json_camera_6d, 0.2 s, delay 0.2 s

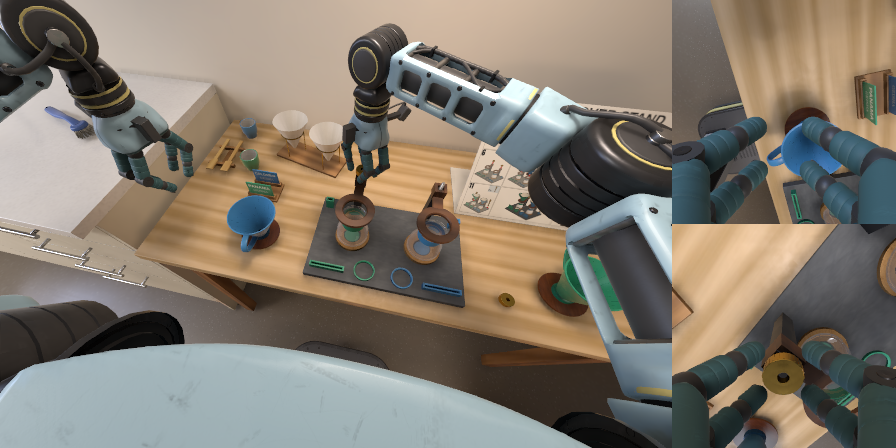R 61 -124 527, 0 54 84, 48 74 -47, 25, tips 19 -21 131, 19 21 131, -19 21 131, -19 -21 131. L -306 -91 434, 0 54 84, 42 -77 49, 24, tips 19 20 131, 19 -20 131, -19 -20 131, -19 20 131. Base. Head 12 57. Camera 1338, 0 -54 -84
{"right": {"position": [0.061, -0.124, 0.527], "rotation": [0.879, -0.401, 0.259, 0.478, 0.741, -0.471], "gripper": 0.025, "thumb": [0.019, -0.021, 0.131], "index": [0.019, 0.021, 0.131], "middle": [-0.019, 0.021, 0.131], "ring": [-0.019, -0.021, 0.131]}, "left": {"position": [-0.306, -0.091, 0.434], "rotation": [-0.908, -0.354, 0.223, 0.418, -0.766, 0.487], "gripper": 0.024, "thumb": [0.019, 0.020, 0.131], "index": [0.019, -0.020, 0.131], "middle": [-0.019, -0.020, 0.131], "ring": [-0.019, 0.020, 0.131]}, "base": [0.000, 0.000, 0.000], "head": [0.202, 1.001]}

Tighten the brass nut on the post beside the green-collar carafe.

{"right": {"position": [0.061, -0.124, 0.528], "rotation": [0.878, -0.401, 0.260, 0.478, 0.742, -0.471], "gripper": 0.015, "thumb": [0.019, -0.016, 0.131], "index": [0.019, 0.016, 0.131], "middle": [-0.019, 0.016, 0.131], "ring": [-0.019, -0.016, 0.131]}, "left": {"position": [-0.306, -0.091, 0.434], "rotation": [-0.908, -0.353, 0.223, 0.418, -0.766, 0.488], "gripper": 0.024, "thumb": [0.019, 0.020, 0.131], "index": [0.019, -0.020, 0.131], "middle": [-0.019, -0.020, 0.131], "ring": [-0.019, 0.020, 0.131]}, "base": [0.000, 0.000, 0.000], "head": [0.202, 1.001]}
